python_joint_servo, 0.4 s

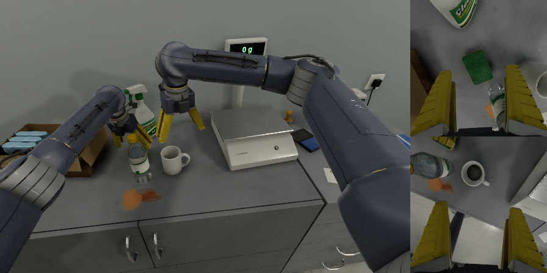R joints 91 34 -86 95 130 -116 94, 621 -178 221, 0 0 -100, 10 -100 0, 110. L joints 74 -3 -61 37 90 -99 34, 796 -28 86, 13 -16 -98, -52 -85 7, 100. Camera 98 -35 646, 71 -31 -63, -41 -91 0
right.servo_j([1.585, 0.599, -1.500, 1.657, 2.262, -2.022, 1.635])
right.gripper.move(0.110)
left.servo_j([1.286, -0.057, -1.069, 0.645, 1.570, -1.719, 0.593])
left.gripper.move(0.100)

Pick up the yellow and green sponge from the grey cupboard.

left.servo_j([1.275, -0.062, -1.072, 0.630, 1.554, -1.694, 0.574])
